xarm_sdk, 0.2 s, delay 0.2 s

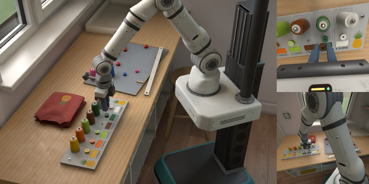R 547 5 81, 0 -1 -100, -61 -80 1, 19. Base. Camera 820 1350 1176, -24 -76 -60, -95 32 -2
arm.set_servo_cartesian([546.5, 4.7, 80.9, 179.6, -0.5, -37.3])
arm.set_gripper_position(144)
base.move(0.0, 0.0, 0.0)

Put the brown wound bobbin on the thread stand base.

arm.set_servo_cartesian([577.6, 44.1, 55.4, 180.0, -0.4, -34.8])
arm.set_gripper_position(123)
